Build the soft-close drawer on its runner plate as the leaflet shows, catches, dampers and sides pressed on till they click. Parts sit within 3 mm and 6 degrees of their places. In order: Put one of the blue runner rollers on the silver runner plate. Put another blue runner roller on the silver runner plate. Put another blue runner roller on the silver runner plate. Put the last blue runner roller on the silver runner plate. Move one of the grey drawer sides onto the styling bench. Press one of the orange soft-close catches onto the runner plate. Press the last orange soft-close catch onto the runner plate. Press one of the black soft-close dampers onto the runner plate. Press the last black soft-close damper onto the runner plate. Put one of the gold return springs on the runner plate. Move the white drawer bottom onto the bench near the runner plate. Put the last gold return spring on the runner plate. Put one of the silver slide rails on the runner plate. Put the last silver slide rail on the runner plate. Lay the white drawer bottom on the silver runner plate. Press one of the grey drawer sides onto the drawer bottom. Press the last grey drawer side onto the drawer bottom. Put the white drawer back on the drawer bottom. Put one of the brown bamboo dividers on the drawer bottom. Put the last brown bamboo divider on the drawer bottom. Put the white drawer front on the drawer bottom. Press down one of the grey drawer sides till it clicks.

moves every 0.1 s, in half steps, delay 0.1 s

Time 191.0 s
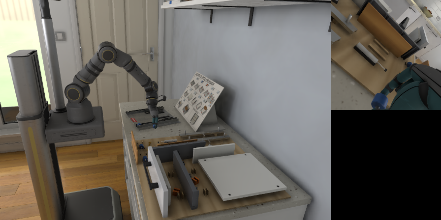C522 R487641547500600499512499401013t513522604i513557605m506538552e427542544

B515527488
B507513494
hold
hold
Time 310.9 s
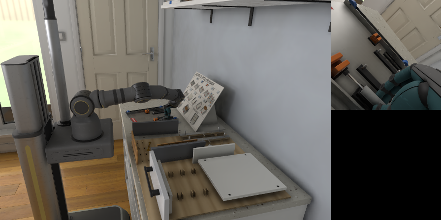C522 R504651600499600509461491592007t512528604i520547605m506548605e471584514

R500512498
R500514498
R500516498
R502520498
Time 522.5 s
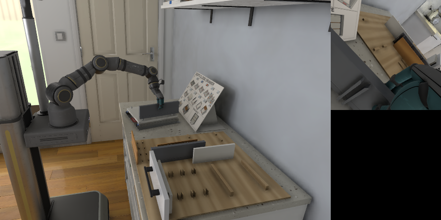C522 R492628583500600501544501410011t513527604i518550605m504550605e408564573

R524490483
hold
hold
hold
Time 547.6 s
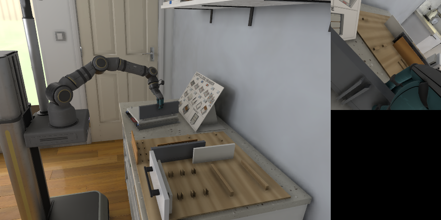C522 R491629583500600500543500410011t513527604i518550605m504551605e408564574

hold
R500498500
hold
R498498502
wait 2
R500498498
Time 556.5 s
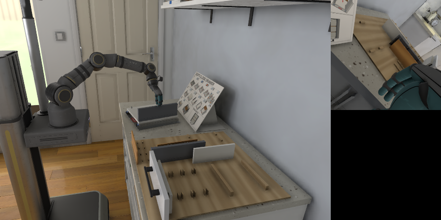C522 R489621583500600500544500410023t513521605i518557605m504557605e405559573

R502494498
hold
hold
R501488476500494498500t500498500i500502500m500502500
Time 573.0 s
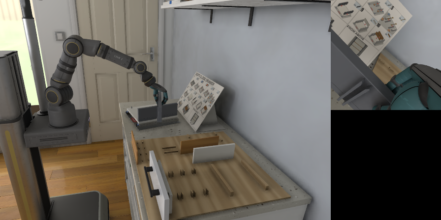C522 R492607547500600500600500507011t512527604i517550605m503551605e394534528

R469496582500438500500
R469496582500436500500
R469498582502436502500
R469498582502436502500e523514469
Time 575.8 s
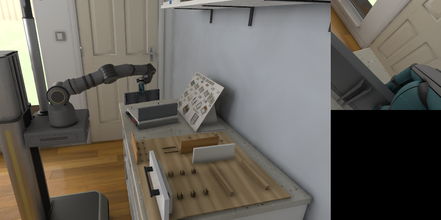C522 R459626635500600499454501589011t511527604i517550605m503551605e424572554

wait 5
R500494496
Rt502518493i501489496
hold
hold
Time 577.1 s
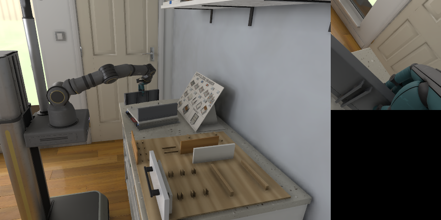C522 R459626635500600499455501589011t511527604i519550605m503552605e424572553

R532510482500512498500
hold
R511504493
hold
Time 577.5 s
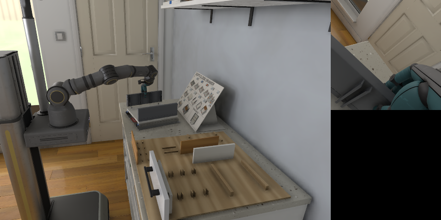C522 R464627633500600499460501592011t511527604i519550605m503552605e425573552

hold
hold
R500496498502502500500t503517494m501493497
hold
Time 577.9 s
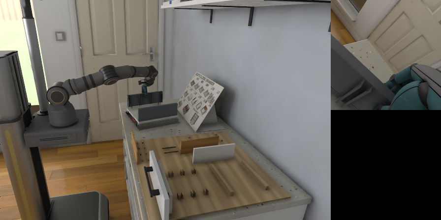C522 R465628632500600499461501592011t511527604i519550605m503552605e425573552

hold
R500496498502502500500
hold
R500496498504504500500
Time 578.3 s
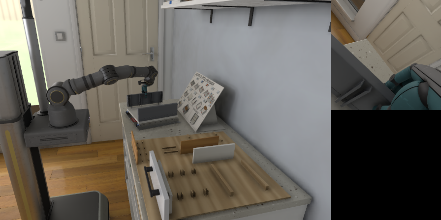C522 R465628632501600500462501592011t512527604i519550605m504551605e425572551

hold
R500496496
R502496496502504498500
Rt504518494
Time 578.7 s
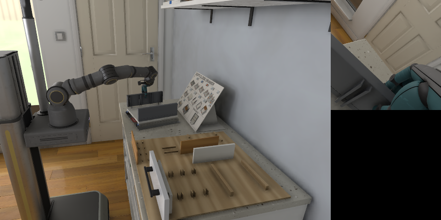C522 R465628632501600501463499593011t512527604i519550605m504551605e425572550

R500496498
hold
hold
hold
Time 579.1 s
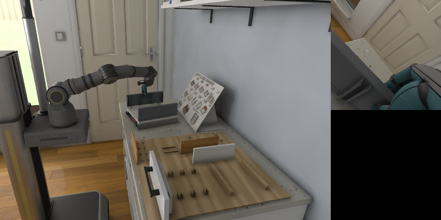C522 R465628632502600501465499593011t513527604i519550605m504551605e425571549

hold
R500496498500498500500
hold
R500496500500496500500
R500496500500496500500
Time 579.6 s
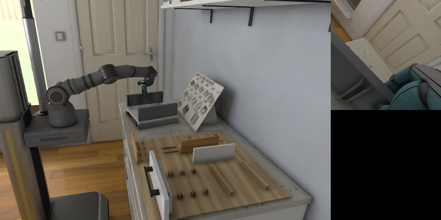C522 R465628632502600501464499593011t513527604i519550605m504551605e425571549

R500496500500496500500
R500496500500496500500
R500496500500496500500
R500496498498496500500
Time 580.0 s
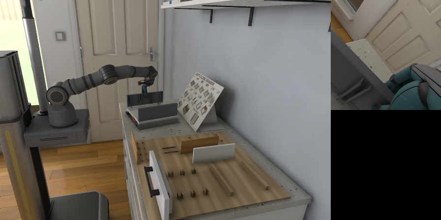C522 R465628632502600501462499592011t513527604i519550605m504551605e425572550

hold
R502496498498496500500
hold
hold
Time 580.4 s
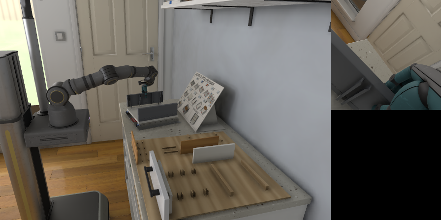C522 R465628632501600500460500592011t513527604i519550605m504551605e425572551

hold
hold
hold
R498498500500498500500
R498500500
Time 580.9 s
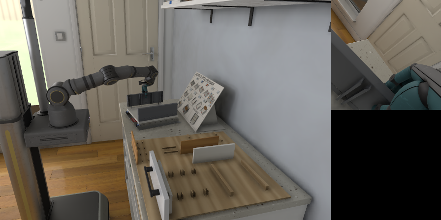C522 R465628632501600500459500591011t513527604i519550605m504551605e425573552

hold
R500500498
R500500498
R500500498
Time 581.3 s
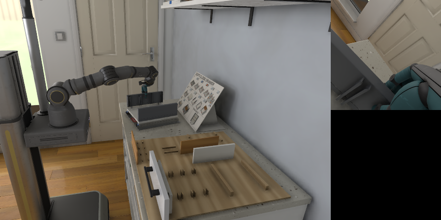C522 R465628633501600500459501591011t513527604i519550605m504551605e425573552

R500502498
hold
R500502498
R500504498
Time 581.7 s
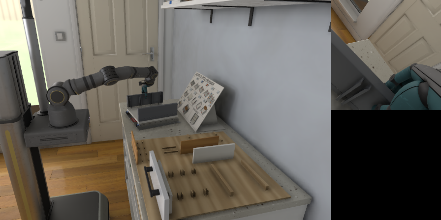C522 R465629633501600500459501591011t513527604i519550605m504551605e425574552

R500506498
R500506498
R500504498
hold
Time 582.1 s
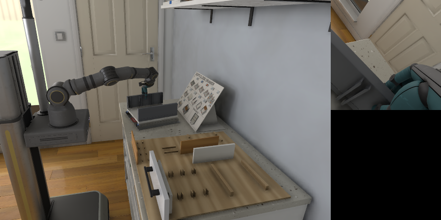C522 R465630633501600500459501591011t513527604i519550605m504551605e426574552

hold
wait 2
R500498498
R500502498
R500504498
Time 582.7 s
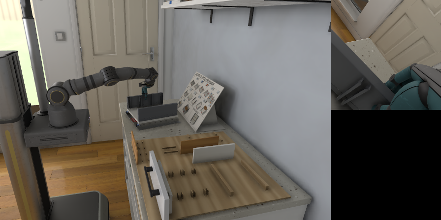C522 R465631632501600500459501591011t513527604i519550605m504551605e426574552

R500508498
R500508498
R500510498
R500512498
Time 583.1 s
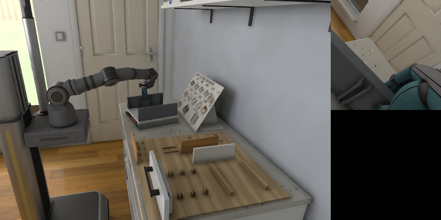C522 R465632632501600500459500591011t513527604i519550605m504551605e426575552

R500514498
R500516498
hold
hold
hold
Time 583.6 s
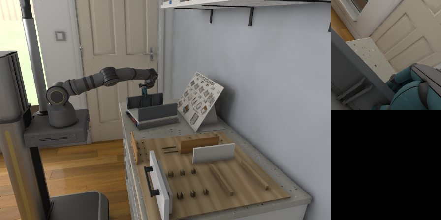C522 R465632633502600501459500591011t513527604i519550605m504551605e426575552

R502498498
hold
hold
hold
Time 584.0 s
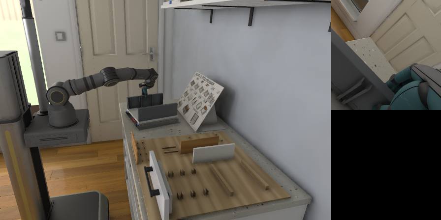C522 R465632633501600500459500591011t513527604i519550605m504551605e426575552

R500500498
hold
R500496498
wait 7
R500498498t502513495i498492497m500496498
Rt500504499i499498499m500499499
Rt500499500i500501500m500501500
Rt500499500i501501500m500501500
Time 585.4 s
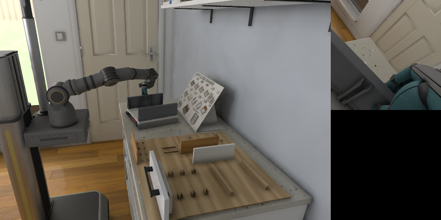C522 R465632632501600500459501591012t513526604i518551605m504552605e426575552

Rt500498500i501502500m500502500
Rt500498500i501502500m500502500
Rt500495500i500506500m500505500
Rt500496500i499505500
hold
Rt500499500
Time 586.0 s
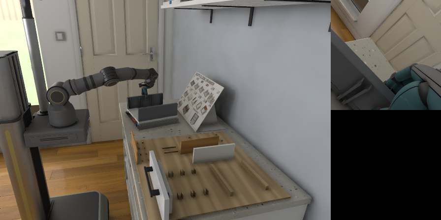C522 R465632632501600500459501591022t513521605i519556606m504556605e426575552

R500496498
R500482498
R500462498
R500438498
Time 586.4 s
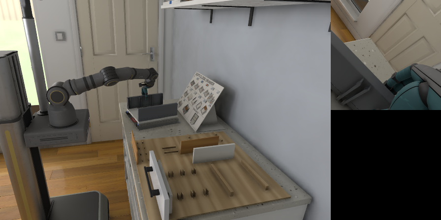C522 R465630632501600500459501591025t513520605i518558606m504558605e426574552

R500422498
R500424500
R500438498
R500458498
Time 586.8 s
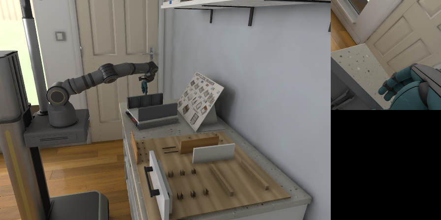C522 R465620632502600500459501591025t513520605i518558606m504558605e424571553

R500478498
hold
hold
hold
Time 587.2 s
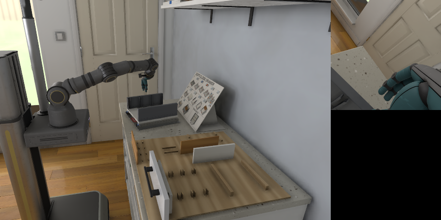C522 R465616632501600500459501591025t513520605i518558606m504558605e423570553

hold
B502497500
B508489500
B515477500
B523466501
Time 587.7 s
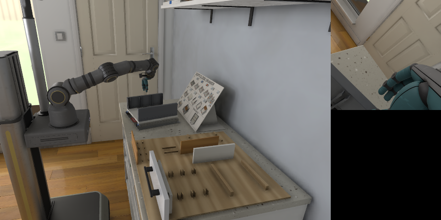C522 R467616630502600500459501591025t513520605i518558606m504558605e425570552

B529457501
B533450501
B535447501
B536446501
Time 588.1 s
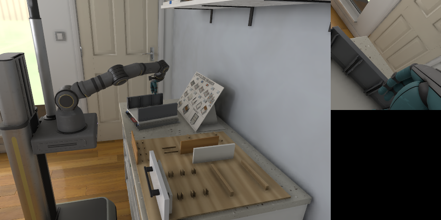C522 R484616615501600500458501591025t513520605i518558606m504558605e440569538

B534449501
B531453501
B526461501
B520470500
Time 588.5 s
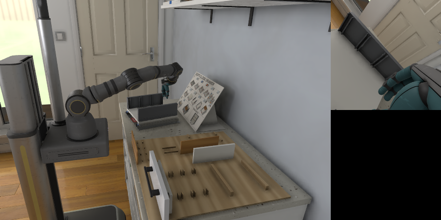C522 R502616599501600500458500591025t513520605i518558606m504558605e459570522

B512482500
hold
R496498502
hold
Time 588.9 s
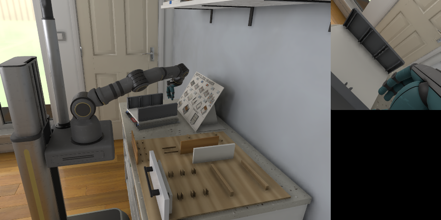C522 R508616594501600500458500591025t513520605i518558606m504558605e467570515

hold
hold
hold
R511498473500514500500t500502500i499499500m500499500
R524498445500528500500
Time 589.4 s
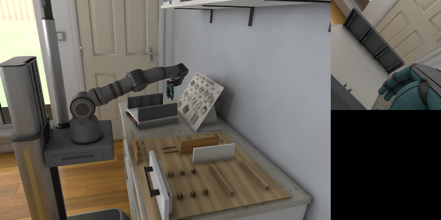C522 R507616594501600500458501591025t513520605i518558606m504558605e466570515

R539498413500548500500
R545498396500560500500
R546500390500572500500
R546500390500578500500
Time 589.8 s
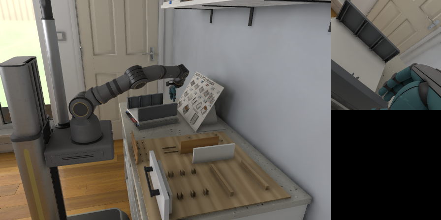C522 R512616584502600500477501597022t513522605i517557606m504557605e466562503

R543500395500582502500
R541500399500582502500
R540500405500582502500
R538500409500582500500
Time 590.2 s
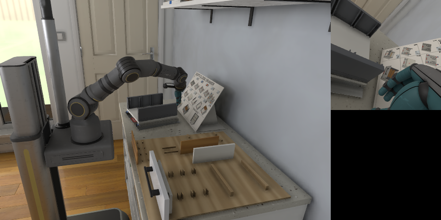C522 R519616568501600499519501598022t513522605i517557606m504557605e460551491

R539498413500582500500
R537498415500582498500
R537498417500582500500
R535498418500582498500
